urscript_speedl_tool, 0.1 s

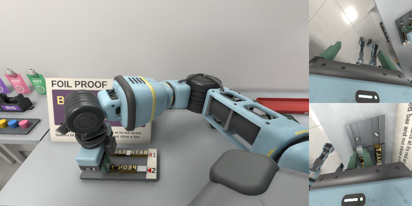R -146 401 219, 0 100 -1, 3 1 100, 16. L -316 141 -36, 0 100 -1, 76 0 65, 110. Base. Head -40 38. Camera 1247, 0 61 79, 100 0 0

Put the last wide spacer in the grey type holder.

speedl(in_tool([-0.001, -0.002, 0.030, 0.00, 0.00, 0.00]), a=5) # right
rq_move(255) # right
speedl(in_tool([0.000, 0.000, 0.000, 0.00, 0.00, 0.00]), a=5) # left
rq_move(0) # left
set_base([0.000, 0.000, 0.00])
set_head([0.00, 0.00])
